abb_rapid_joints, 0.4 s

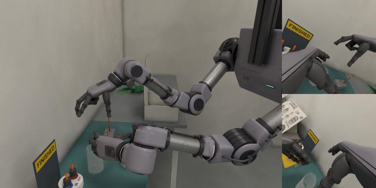R joints 47 -18 81 -11 -77 -4, 710 -118 258, 24 4 -97, 96 14 24, 96, tips 15 -12 123, 26 105 124, 5 106 125, -11 40 66, -27 37 60. L joints 40 -9 68 60 -69 17, 661 -40 199, -23 -93 -28, -97 24 0, 96, tips 15 12 123, 26 -105 124, 5 -106 125, -16 -106 122, -40 -102 103. Torso joints 487. Base. Camera 732 624 594, -25 -91 -33, -96 27 0
T_ROB_R: MoveAbsJ [46.8,-17.9,80.9,-11.5,-77.3,-3.6], vmax, fine, tool0;
T_ROB_R: g_MoveTo 96.0;
T_ROB_R: Set_thumb [15.0,-12.3,123.0];
T_ROB_R: Set_index [25.9,105.5,124.4];
T_ROB_R: Set_middle [5.0,106.4,125.3];
T_ROB_R: Set_ring [-11.3,40.3,66.3];
T_ROB_R: Set_little [-26.9,37.1,59.8];
T_ROB_L: MoveAbsJ [40.5,-9.0,68.5,60.3,-69.1,16.7], vmax, fine, tool0;
T_ROB_L: g_MoveTo 96.0;
T_ROB_L: Set_thumb [15.0,12.0,123.1];
T_ROB_L: Set_index [25.9,-105.5,124.4];
T_ROB_L: Set_middle [5.0,-106.2,125.3];
T_ROB_L: Set_ring [-16.1,-106.4,121.7];
T_ROB_L: Set_little [-39.7,-102.1,103.2];
Set_torso [486.9];
Set_base [0.0,0.0,0.0];

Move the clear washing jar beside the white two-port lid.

T_ROB_R: MoveAbsJ [47.2,-17.9,81.0,-11.5,-77.7,-3.6], vmax, fine, tool0;
T_ROB_R: Set_thumb [15.0,-12.0,123.1];
T_ROB_R: Set_index [25.9,105.4,124.4];
T_ROB_R: Set_ring [-11.2,40.3,66.2];
T_ROB_R: Set_little [-27.3,37.0,60.5];
T_ROB_L: MoveAbsJ [40.6,-9.0,69.0,60.1,-69.4,17.2], vmax, fine, tool0;
T_ROB_L: Set_thumb [15.0,11.9,123.1];
T_ROB_L: Set_index [25.9,-105.4,124.4];
T_ROB_L: Set_ring [-16.1,-106.4,121.6];
Set_torso [444.2];
Set_base [0.0,0.3,0.0];
